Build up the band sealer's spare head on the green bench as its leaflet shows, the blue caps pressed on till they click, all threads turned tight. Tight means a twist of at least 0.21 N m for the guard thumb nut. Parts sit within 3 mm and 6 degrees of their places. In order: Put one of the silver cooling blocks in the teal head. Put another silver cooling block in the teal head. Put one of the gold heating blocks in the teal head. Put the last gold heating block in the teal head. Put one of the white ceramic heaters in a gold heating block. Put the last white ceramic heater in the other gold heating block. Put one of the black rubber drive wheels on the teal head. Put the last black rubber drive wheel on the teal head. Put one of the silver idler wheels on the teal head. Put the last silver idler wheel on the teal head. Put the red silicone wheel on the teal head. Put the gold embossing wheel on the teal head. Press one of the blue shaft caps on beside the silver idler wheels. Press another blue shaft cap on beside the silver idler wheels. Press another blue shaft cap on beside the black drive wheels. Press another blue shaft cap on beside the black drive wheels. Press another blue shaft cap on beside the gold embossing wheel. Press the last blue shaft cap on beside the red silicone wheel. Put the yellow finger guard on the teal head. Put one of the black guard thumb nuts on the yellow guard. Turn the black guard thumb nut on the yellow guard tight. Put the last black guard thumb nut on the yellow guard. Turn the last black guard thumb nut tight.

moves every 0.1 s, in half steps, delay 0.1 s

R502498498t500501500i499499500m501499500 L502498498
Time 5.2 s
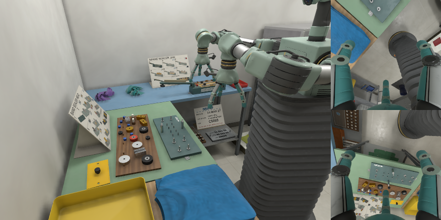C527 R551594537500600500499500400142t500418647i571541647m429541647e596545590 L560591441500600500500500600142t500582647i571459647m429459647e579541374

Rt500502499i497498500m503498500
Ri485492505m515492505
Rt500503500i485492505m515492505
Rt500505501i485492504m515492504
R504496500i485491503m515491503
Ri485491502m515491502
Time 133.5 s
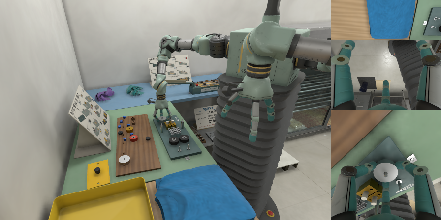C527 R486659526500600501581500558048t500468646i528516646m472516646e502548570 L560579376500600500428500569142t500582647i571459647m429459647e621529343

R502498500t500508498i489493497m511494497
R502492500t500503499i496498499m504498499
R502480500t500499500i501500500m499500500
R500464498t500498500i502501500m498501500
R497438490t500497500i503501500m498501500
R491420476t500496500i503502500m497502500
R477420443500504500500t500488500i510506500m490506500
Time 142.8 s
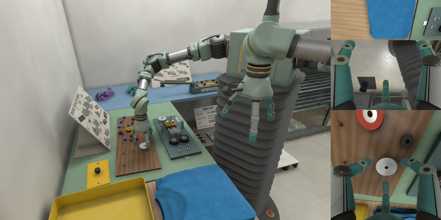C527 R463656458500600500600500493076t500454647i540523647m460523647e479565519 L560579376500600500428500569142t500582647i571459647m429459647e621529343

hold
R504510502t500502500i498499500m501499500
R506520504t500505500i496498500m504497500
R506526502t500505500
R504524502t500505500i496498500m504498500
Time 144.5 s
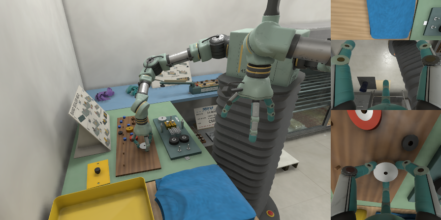C527 R464662458500600500600500493048t500469646i528516646m472516646e480568518 L560579376500600500428500569142t500582647i571459647m429459647e621529343

Rm513491495
hold
hold
hold
hold
R502496498
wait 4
R502482500
R504466502
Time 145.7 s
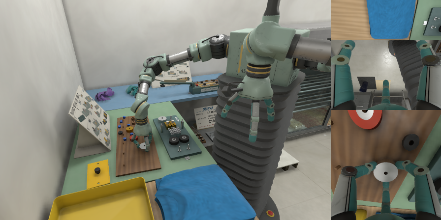C527 R463662458500600500600500493048t500469646i528516646m473516646e480568518 L560579376500600500428500569142t500582647i571459647m429459647e621529343

R506436506500502500500
R511412513500506500500e491450523
R522402539502516500500
R538406568502524500500
R558426605502534500500
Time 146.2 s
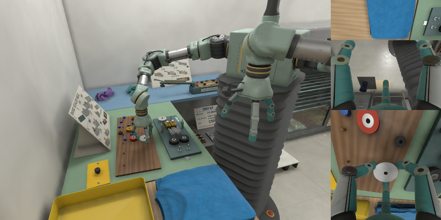C527 R464651460500600500599500490048t500469646i528516646m472516646e479561522 L559579376500600500428500569142t500582647i571459647m429459647e621529343

R571444628500540500500
R580462646500546500500
R583474652500546500500
R583484654500546500500
R585490653500546500500m512490495
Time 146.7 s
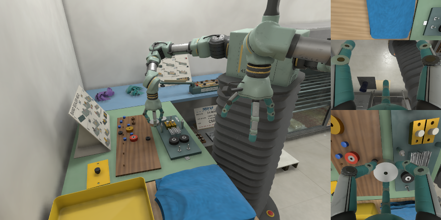C527 R479640487499600500592501461048t500469646i528516646m472516646e487553548 L560578376500600500428500569142t500582647i571459647m429459647e622529343

R585494653500546498500
R585498651500546498500
R580506646500546498500e596448597
R576516634502546500500
R560532607502544500500
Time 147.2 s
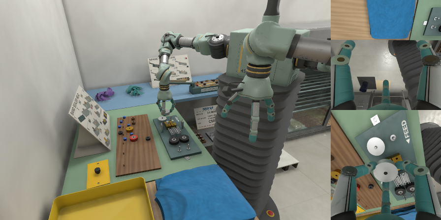C527 R494640518500600500575500434048t500469646i528516646m472516646e505542573 L560579376500600500428500569142t500582647i571459647m429459647e622529343

R546542577500538500500
R527544545500526500500i488491496
R513538523500516500500
R506526508
R504518504
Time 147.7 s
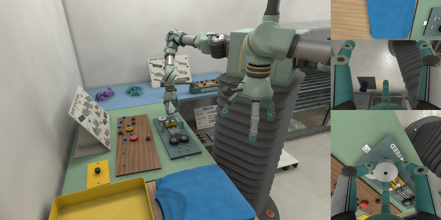C527 R501648530500600500560500420048t500469646i528516646m472516646e512540579 L560579376500600500428500569142t500582647i571459647m429459647e621529343

R504510500500502500500
R504506500
hold
hold
hold
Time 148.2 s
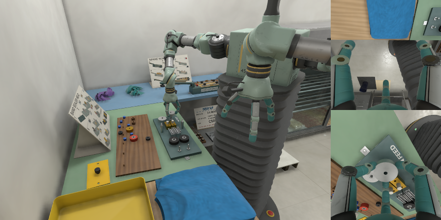C527 R501651530500600500559500419048t500469646i528516646m472516646e511541578 L560579376500600500428500569142t500582647i571459647m429459647e621529343

hold
hold
R502498500
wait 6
Ri488490495
hold
R504498500
R504500500
R506504500
R506506500
R504506500
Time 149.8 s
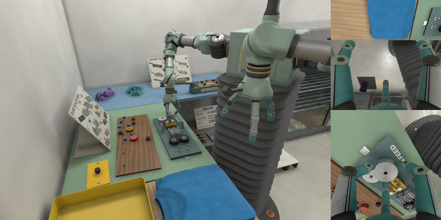C527 R501651530500600500559500419048t500468646i529516646m472516646e510541578 L560579376500600500428500569142t500582647i571459647m429459647e621529343

R504508500
R502508500
R502508500
R502510500
R504512500
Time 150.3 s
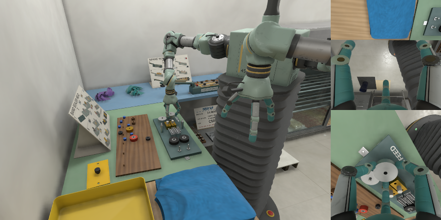C527 R501654530500600500559500419048t500468646i529516646m472516646e509542576 L560579376500600500428500569142t500582647i571459647m429459647e621529343

R504512500
R504512500
R502512500
R502512500
R502512500
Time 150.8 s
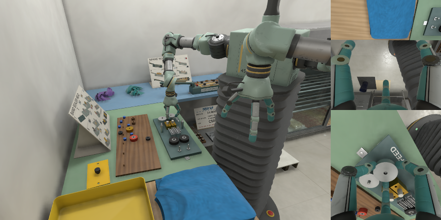C527 R501657530500600500559500419048t500468646i529516646m472516646e507544575 L560579376500600500428500569142t500582647i571459647m429459647e621529343

R504512502
R504512500
R502508500
R502504500
R502496500
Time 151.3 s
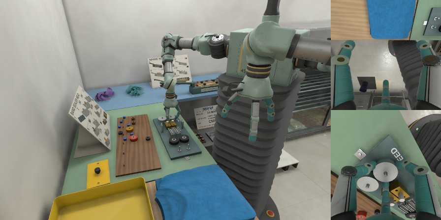C527 R501660530500600500559500419048t500468646i529515646m472516646e505545573 L560579376500600500428500569142t500582647i571459647m429459647e621529343

hold
hold
hold
hold
hold
Rt500510497i490492496m510492496
